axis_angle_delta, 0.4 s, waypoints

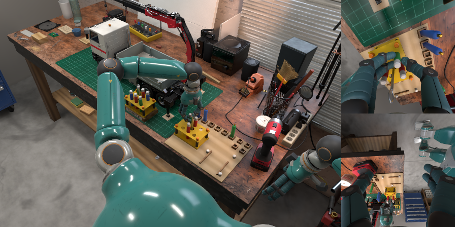R 360 -191 989, 4 33 -94, -99 12 0, 110, tips 0 -64 146, 12 63 147, -12 63 147. L 520 227 914, 1 -2 -100, 84 -54 2, 11, tips 0 15 146, 12 -13 147, -12 -12 147. Base. Camera -227 -184 1735, 60 41 -69, 57 -82 0

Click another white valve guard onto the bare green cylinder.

right position: 0.0 0.0 0.0; gripper: 11.0; thumb: 0.0 0.0 0.0; index: 0.0 0.0 0.0; middle: 0.0 0.0 0.0
left position: 0.0 0.0 0.0; gripper: 1.6; thumb: 0.0 0.1 0.0; index: 0.0 -0.2 0.0; middle: 0.0 -0.5 0.0
base: 0.0 0.0 0.0
